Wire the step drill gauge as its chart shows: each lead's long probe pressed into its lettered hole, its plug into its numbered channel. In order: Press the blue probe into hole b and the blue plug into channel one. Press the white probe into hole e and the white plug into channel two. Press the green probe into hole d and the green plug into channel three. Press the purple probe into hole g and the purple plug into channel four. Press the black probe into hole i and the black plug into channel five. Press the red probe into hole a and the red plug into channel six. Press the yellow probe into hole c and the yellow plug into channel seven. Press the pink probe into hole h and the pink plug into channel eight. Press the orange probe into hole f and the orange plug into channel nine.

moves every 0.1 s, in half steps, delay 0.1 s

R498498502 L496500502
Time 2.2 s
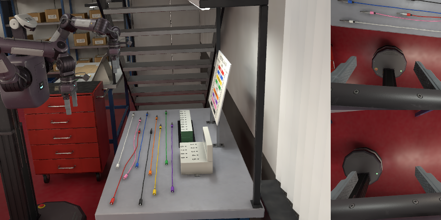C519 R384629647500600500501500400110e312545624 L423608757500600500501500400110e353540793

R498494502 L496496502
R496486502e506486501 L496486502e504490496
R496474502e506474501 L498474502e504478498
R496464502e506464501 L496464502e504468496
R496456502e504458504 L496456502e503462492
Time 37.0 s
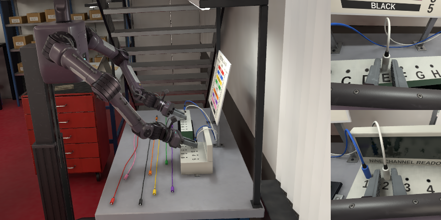C519 R526676641589543516517501401019e436587587 L518669722589542484483499402019e425592786

R449466496500500502500 L455468525500500502500
R431462494499500510500 L438464541503500510500
R429464496495496527500 L438470559507504525500
R436470501493492543500 L450478570509508541500e461410565
R448478504489486549500 L462486573512514549500
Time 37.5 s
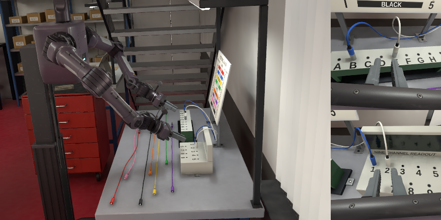C519 R512668640582556516519501402019e431579576 L505662733582555484481500402019e416583799

R462486502486478550500 L472496570514520551500
R468494502484470550500 L477502567516526551500
R470496501483466548500 L482502569518532548500
R472496501481464544500 L484504568521536546500
R476496501478460541500 L483504566523540542500
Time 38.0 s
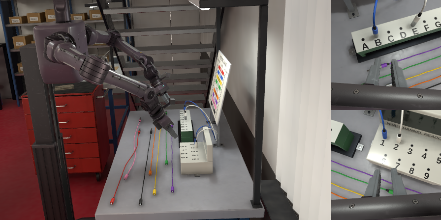C519 R501665641540589521546500411019e433566573 L498661753541589480454501411019e413565806

R478498502478456537500 L483504566522542536500
R478502502475454531500 L486506568524544532500e553486470
R478504502475450525500 L488510570523548526500e553484468
R480504504478448521500 L488512570522552520500
R480506504480448516500e542482568 L486514572524552515500
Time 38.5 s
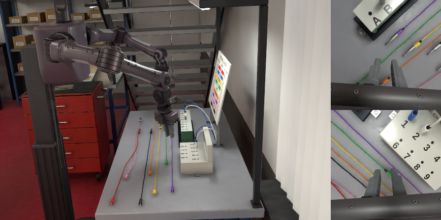C519 R496666641509599511578500438019e443561584 L495664771510599488423500436019e423562801

R482508502479446512500e538484568 L486516570524552513500
R484512502477446509500 L486520572523552509500
R484518502475448507500 L486526574527552507500
R486524500468452506500 L488530574531548507500
R487534495464458504500 L488538572537540504500
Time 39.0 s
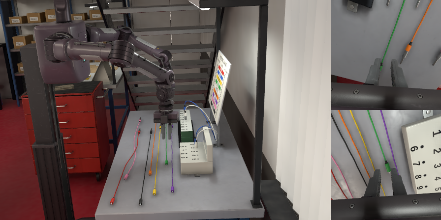C519 R492670642498599486599500488019e454559606 L491671794498599514401500485019e430561795

R489540493464472502500 L491544559538526502500
R491542489466488500500 L493544543536512502500
R495534491474496499500 L495534523528504501500
R497522492482500500500 L495522509518500500500
L494508503508500499500
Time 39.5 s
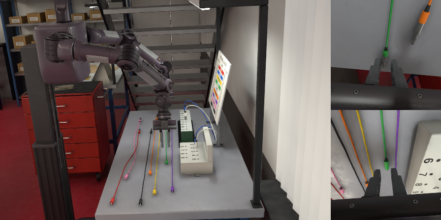C519 R491680641500592460600500502019e455566624 L490682804499592540400500498019e435567789

R496502496498500498500 L496500498
hold
hold
R497510490 L499506506
R498524480 L500514516502500500500
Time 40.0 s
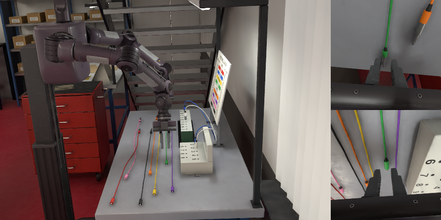C519 R491681641501591458600500502019e455568627 L489683805500591542400500498019e436568788

R499538470 L499526524
R500544466500502500500e487548493 L499534526500502500500
R497542472e483554494 L499536524500502500500e500544482
R496536478e486544500 L498532516
R496524486e491532505 L495524509
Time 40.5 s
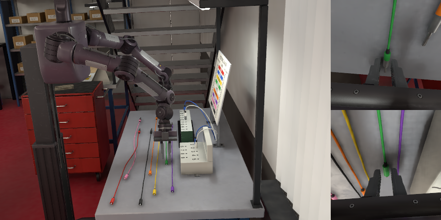C519 R491692634500591458600501501019e453577625 L490692812499591542400500499019e436575785

R497514492e490522503 L496512504
hold
hold
hold
R498498498500500500481 L498498498500500500481
hold
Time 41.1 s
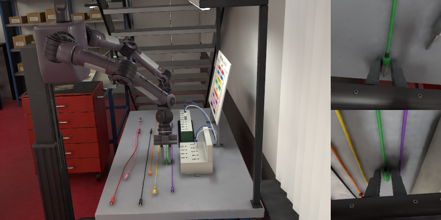C519 R491695632500591458600500501019e451582624 L490695813500591542400500499019e436579783

hold
hold
L496496498
hold
hold
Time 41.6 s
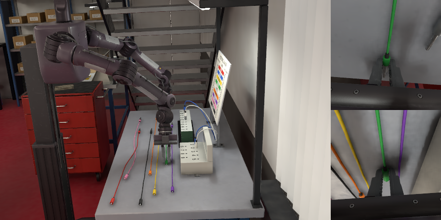C519 R491695632500591458600500501012e451582624 L490695813499591542400500499012e436579783

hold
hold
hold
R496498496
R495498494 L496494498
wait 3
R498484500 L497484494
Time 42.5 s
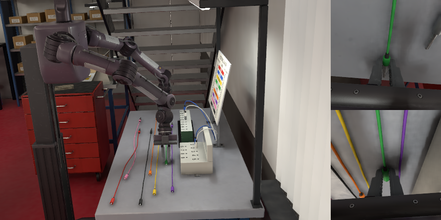C519 R491695632500591458600500501012e451581624 L490694813500591542400500499012e436578783

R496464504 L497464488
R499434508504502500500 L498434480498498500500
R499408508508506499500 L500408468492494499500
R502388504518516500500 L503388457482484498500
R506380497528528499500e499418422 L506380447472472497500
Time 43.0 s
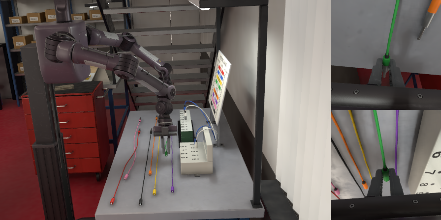C519 R491681634500592460600500499012e453572617 L490681809499592540400500497012e434569790

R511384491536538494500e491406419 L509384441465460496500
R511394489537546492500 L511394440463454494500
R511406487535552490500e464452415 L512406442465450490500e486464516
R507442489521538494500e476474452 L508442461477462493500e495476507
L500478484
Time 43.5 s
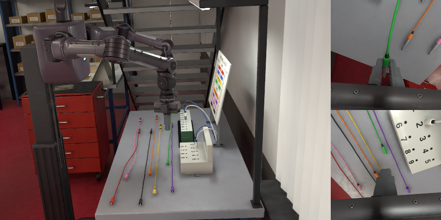C519 R495651632497600491592499462000e448552591 L494652794497600509408501461012e427556798

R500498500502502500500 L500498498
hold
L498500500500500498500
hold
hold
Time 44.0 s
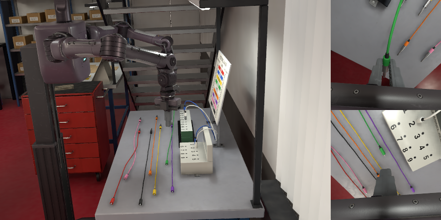C519 R496649632498600495590500456000e446551589 L495649792498600505411500455012e426555799

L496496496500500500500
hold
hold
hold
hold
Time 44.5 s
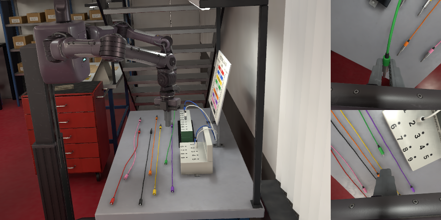C519 R495649632498600495590500456000e446551589 L494649792498600505411501455012e426555799

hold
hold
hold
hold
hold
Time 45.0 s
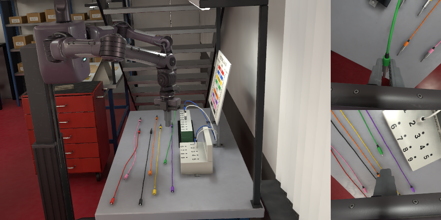C519 R495649632498600495590500456000e446551589 L494649792498600505411501455012e426555799

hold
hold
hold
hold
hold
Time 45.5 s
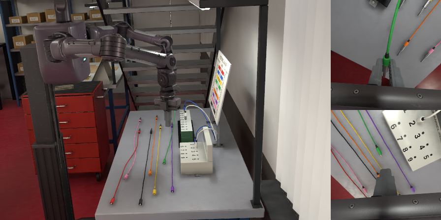C519 R495649632498600495590500456000e446551589 L494649792498600505411501455012e426555799

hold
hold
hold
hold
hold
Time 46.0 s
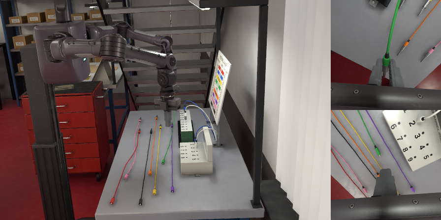C519 R495649632498600495590500456000e446551589 L494649792498600505411501455012e426555799

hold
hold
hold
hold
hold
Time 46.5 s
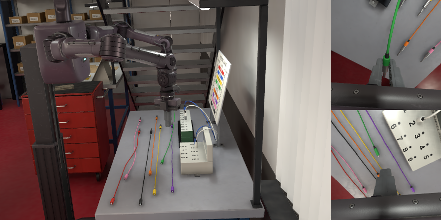C519 R495649632498600495590500456000e446551589 L494649792498600505411501455012e426555799

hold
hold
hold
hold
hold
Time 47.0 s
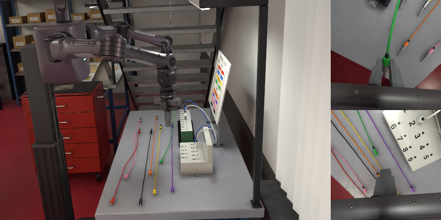C519 R495649632498600495590500456000e446551589 L494649792498600505411501455012e426555799

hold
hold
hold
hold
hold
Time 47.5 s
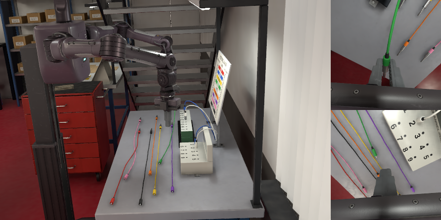C519 R495649632498600495590500456000e446551589 L494649792498600505411501455012e426555799

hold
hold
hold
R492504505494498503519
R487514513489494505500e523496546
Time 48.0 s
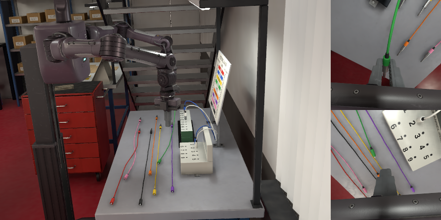C519 R495649632498600495590500456000e446551589 L494649792498600505411501455012e426555799

R481540526481486508500e537504578 Le507500493
R474566539475480511500e542528602 Le509496491
R469592544473476509500e535552617
R468604538475474507500
R473592525479480506500
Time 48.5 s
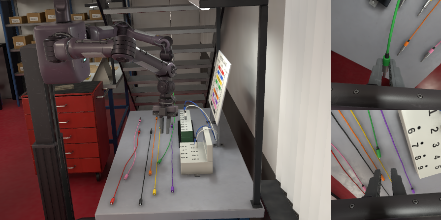C519 R490664640492597475595500470019e455556610 L494649792498600505411501455012e426555799

R479574510480488504500
R488552499486494502500
R493530495492498501500
R495512494
hold
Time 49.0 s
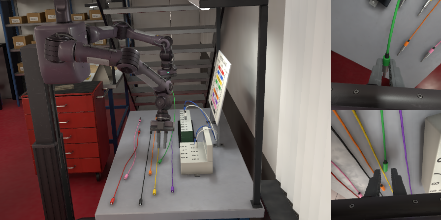C519 R486682644492591459598500480019e455571630 L494649792498600505411501455012e426555799

R498498498500500500500
R498498498
hold
hold
hold
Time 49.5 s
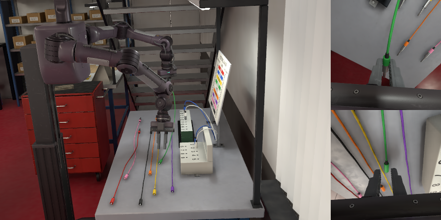C519 R486682644492591459598500480019e454571630 L494649792498600505411501455012e426555799

hold
hold
hold
hold
hold
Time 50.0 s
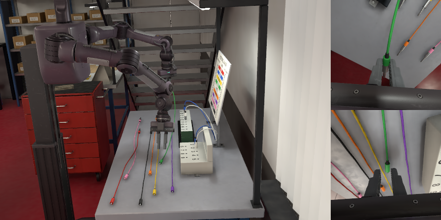C519 R486682644492591459598500480019e454571630 L494649792498600505411501455012e426555799

hold
hold
hold
hold
hold
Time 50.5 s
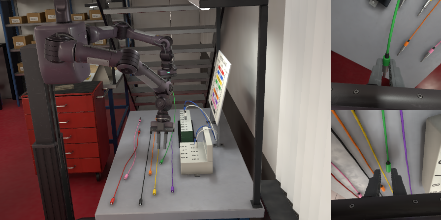C519 R486682644492591459598500480019e454571630 L494649792498600505411501455012e426555799

hold
hold
hold
hold
hold
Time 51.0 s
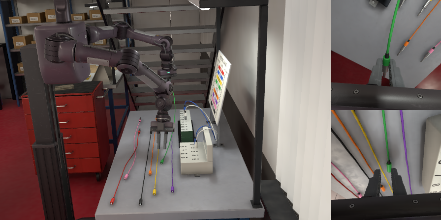C519 R486682644492591459598500480019e454571630 L494649792498600505411501455012e426555799

hold
hold
hold
hold
hold
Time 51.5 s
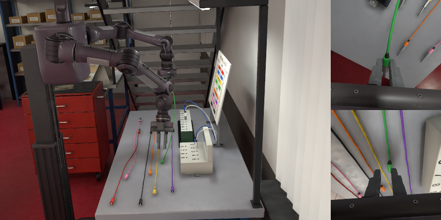C519 R486682644492591459598500480019e454571630 L494649792498600505411501455012e426555799

hold
hold
hold
hold
hold
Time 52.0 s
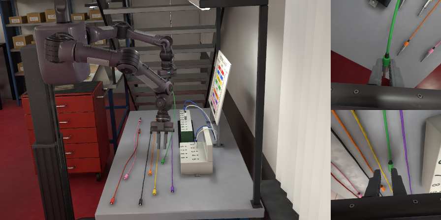C519 R486682644492591459598500480019e454571630 L494649792498600505411501455012e426555799

hold
hold
hold
hold
hold
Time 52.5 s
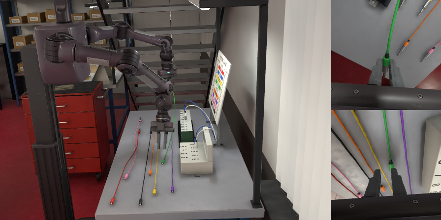C519 R486682644492591459598500480019e454571630 L494649792498600505411501455012e426555799

hold
R500506486
R503516475
R504530465500498500500
R504538461500496500500
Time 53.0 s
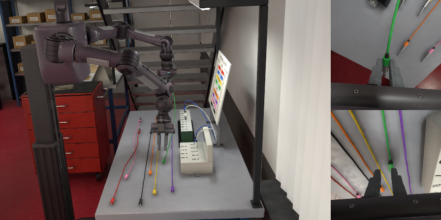C519 R487685641492591459598500481019e454574629 L494649792498600505411501455012e426555799

R500538468
R498532478
R495522491
R495512494
Re493516505
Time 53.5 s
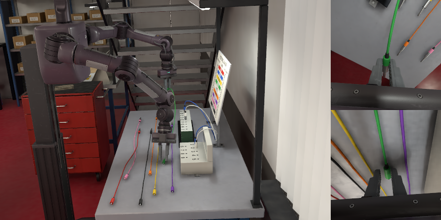C519 R487694635492591458598500482019e452579629 L494649792498600505411501455012e426555799

R498500496
hold
R496500498500500498481
hold
R498496498500500500500
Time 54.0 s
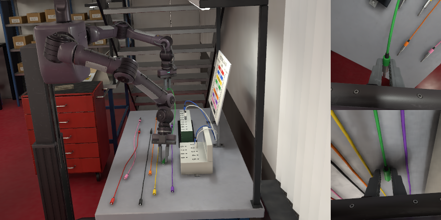C519 R487695634493590458598500482019e452580629 L494649792498600505411501455012e426555799

hold
hold
hold
hold
hold
R496486500 L495494494
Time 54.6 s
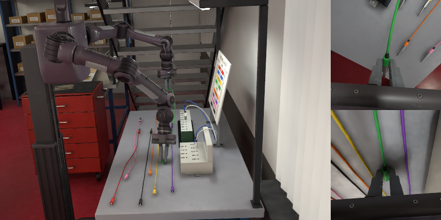C519 R487695635492590458598500482012e452580629 L494649792498600505411501455012e426555799

R496468502 L495490492
R498440502502502500500 L494482487e506488495
R500416500506504499500 L494476481496498498500e502482500
R505394493516512496500 L497468476489490493500
R507382487525522493500 L501466472483482490500
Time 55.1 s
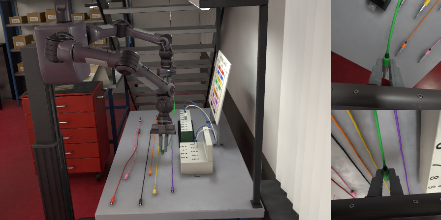C519 R488680636493592462598500480012e454571622 L494645789499600503412501453012e425552799

R510382481533532490500e481420387 L504464467478476486500
R513390476537540488500e466420391 L508462465476470485500
R515402474535546486500e454442398 L510464467478466482500
R515412474530548484500e447464409 L513468468480464484500
R517420474524552483500 L514470466484462486500
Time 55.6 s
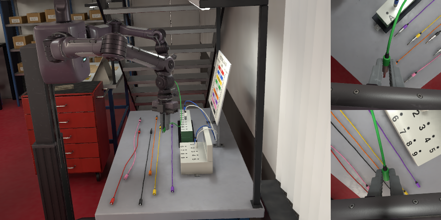C519 R492649630497600494584499446012e447550590 L497636781516598485428501431012e415552806

R519428474518554484500 L514470464488458485500
R521436475515556486500 L516472462490456487500
R524444477511556487500 L515474458493458489500
R526454481508556485500 L517478454494458487500
R528468485508554481500 L518484446494458485500
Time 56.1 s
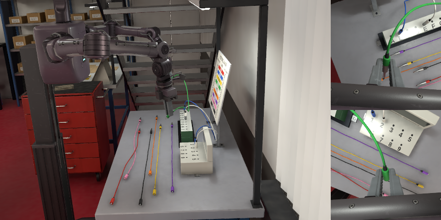C519 R499631624513599507545500411012e435546574 L502628770534593486461500408012e409554808

R535494492509542469500e480506480 L520498423494468479500
R540522499509528459500 L521512405492480469500
R539548508512514448500 L516530406492490461500
R532566517512504442500 L509544416491496459500
R525572521510500445500e467566476 L507550433491500459500
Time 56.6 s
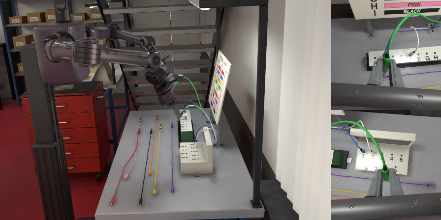C519 R510636624549587509517501402012e427550567 L508632748561579490483500402012e412557807

R525572521508500449500e477576489 L508552445492502463500
R528578517507500455500e495582507 L513558452494502466500e516562480
R536590516506500461500e522580532 L523572457495500470500
R542592515505498469500 L532576464498500478500
R542576511500498482500 L536564476501502488500
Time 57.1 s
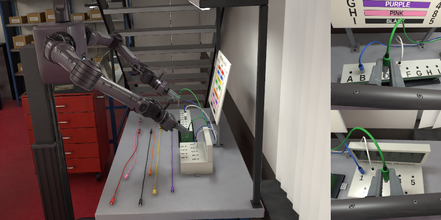C519 R519658629580559514517501401012e424570567 L512649733582556485483499401012e416572803

R533556506 L529550487
R519534504 L518532496500500498500
R506514503 L508514501
R500502502
L498500500
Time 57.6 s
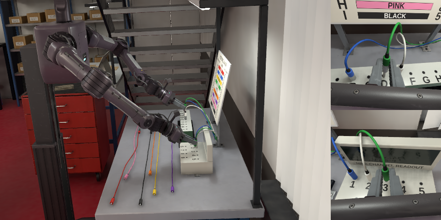C519 R526669630583555514517500401012e430580575 L519659731584553485483499401012e423580796

hold
hold
hold
hold
R498498502 L498498502
hold
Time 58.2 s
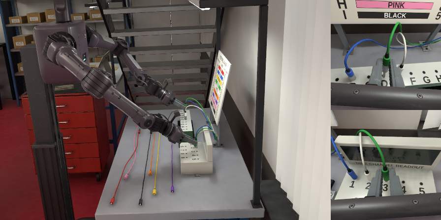C519 R526670630582555515517500402012e430580576 L519660731583553485483499402012e423580795

R498500502
hold
R498498500
R498498500502500498500
R502504500503500492500 L498498498499500492500
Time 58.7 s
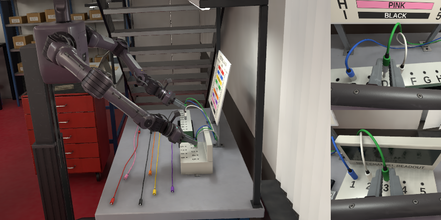C519 R526670631582555514517500402012e430581576 L519660731583553485483500402012e423580795

R504510502504500483500 L500500498496500484500
R504512502506500481500e509530527 L498504500496500482500
R500514502504500483500 L498506502498500486500
R500514502 L498510500499500492500
R496516500 L496514498
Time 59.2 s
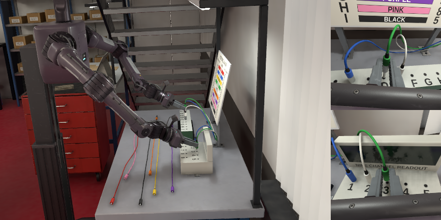C519 R528673631589543517518502402012e431586580 L520661731589543484483500402012e423584793

R498514498 L496522500
R496518500 L498528500
R496522500 L498532500
R496528500 L500538500
R498534500 L500544500e512518479
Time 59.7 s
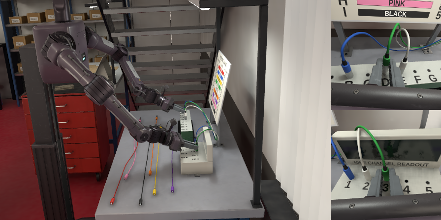C519 R528676631590540516517502401012e431591584 L519667731590541484483499401012e424589789

R498538502 L498552500
R496536500 L498538500
hold
R496530502 L498530500
R496522502 L498522500
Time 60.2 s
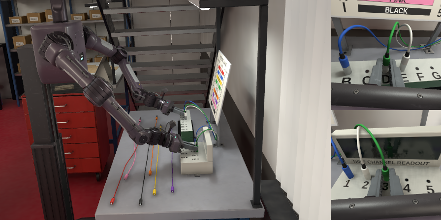C519 R528677631591538516517502401012e431592585 L519669731591538484483499401012e425591787

R496514500 L498516500
R496510500499498508500 L498510500
R496508502 L498508500
hold
hold
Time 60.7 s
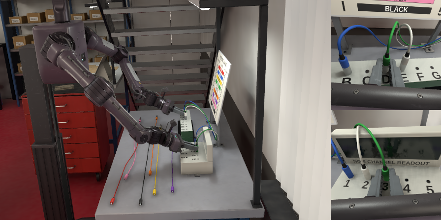C519 R528677631590540516517502402012e431591583 L519669731590540484483499401012e424590789

R496502500 L498504500
R496498500e506490497 L498500500
R496494500 L498496500
R496492500 L498494500
hold
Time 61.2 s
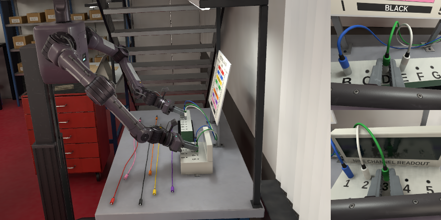C519 R528677631589542516517501402012e431589582 L519669731589542484483499402012e424589789

hold
R496496500 L498498500
R496500500500500498510 L498502500500500500510
R496500500500500500507 L498502500500500500507
hold
